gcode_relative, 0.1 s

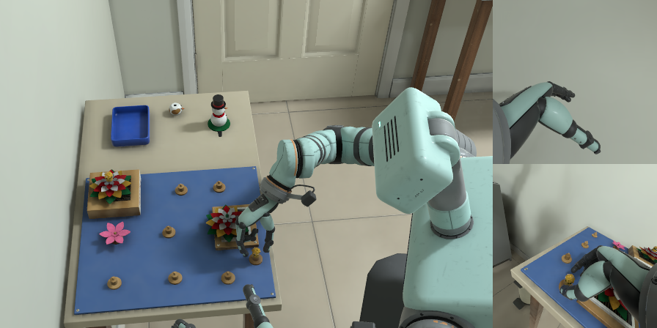R 455 -14 840, -19 37 -91, 86 50 2, 18, tips 13 18 104, 13 60 105, 5 36 62. L 410 364 1249, 77 -62 14, -59 -79 -18, 81, tips 13 10 103, 18 -89 104, 3 -90 105. Camera 280 731 1917, 17 -66 -73, -96 -26 1

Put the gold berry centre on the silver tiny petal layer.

T1 G91 G1 X0.0 Y0.0 Z0.0 A0.0 B0.0 C0.0 S17.7
